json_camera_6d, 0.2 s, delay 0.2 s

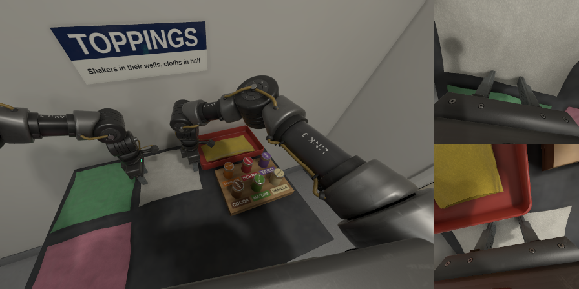R -108 92 682, 0 70 72, 31 68 -66, 48. L -319 141 635, 0 69 72, 32 68 -66, 48. Base. Head -9 46. Camera 568, 0 -70 -72
{"right": {"position": [-0.108, 0.092, 0.682], "rotation": [0.950, -0.223, 0.219, 0.312, 0.682, -0.661], "gripper": 0.048}, "left": {"position": [-0.319, 0.141, 0.635], "rotation": [0.949, -0.225, 0.223, 0.316, 0.684, -0.657], "gripper": 0.048}, "base": [0.000, 0.000, 0.000], "head": [-0.151, 0.800]}

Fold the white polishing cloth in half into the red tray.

{"right": {"position": [-0.108, 0.095, 0.684], "rotation": [0.950, -0.223, 0.219, 0.312, 0.682, -0.661], "gripper": 0.048}, "left": {"position": [-0.319, 0.143, 0.637], "rotation": [0.949, -0.225, 0.222, 0.316, 0.685, -0.657], "gripper": 0.049}, "base": [0.000, 0.000, 0.000], "head": [-0.151, 0.800]}
